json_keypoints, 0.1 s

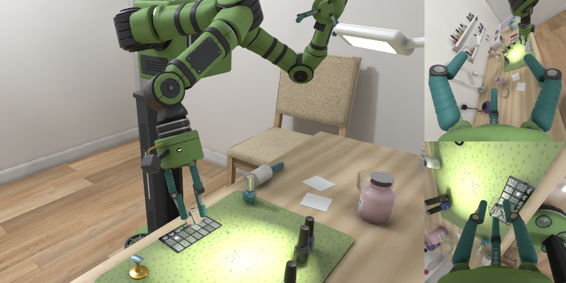R 460 -400 66, 39 -7 -92, -62 -76 -21, 35. L 443 90 393, 27 -95 -16, -95 -24 -20, 102. Camera 855 -799 433, -61 69 -38, 75 66 -1
{"right": {"points": [413.0, -391.1, 175.7, 477.2, -379.2, 71.4, 443.5, -420.5, 60.2]}, "left": {"points": [410.4, 204.5, 411.7, 384.5, 76.1, 380.5, 500.6, 104.8, 404.8]}}

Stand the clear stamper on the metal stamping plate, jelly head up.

{"right": {"points": [436.3, -395.5, 173.4, 475.3, -381.7, 58.1, 443.8, -418.5, 53.3]}, "left": {"points": [410.6, 204.5, 411.8, 384.7, 76.1, 380.5, 500.8, 104.8, 404.8]}}
